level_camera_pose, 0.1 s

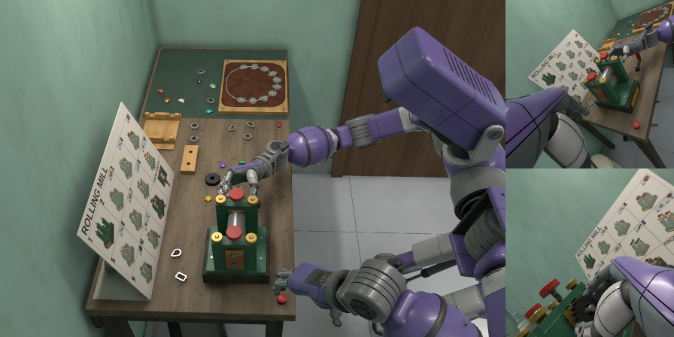R -42 955 755, -4 1 -100, -97 -26 4, 34, tips 16 22 124, 24 71 125, 6 72 125, -10 43 55. L 104 823 409, 0 100 0, 75 0 -66, 96, tips 15 12 123, 21 -106 124, 4 -106 125, -13 -107 122. Base. Camera 1095, 0 74 67, 100 1 0
R490739439496501400403474504034t500500500i500500500m500500500r500500500 L526706352500600500575500434096t500500500i500500500m500500500r500500500 B500500500

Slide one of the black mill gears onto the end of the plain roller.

R489739437496501400403474504019t503530490i498487497m500486495r500499501
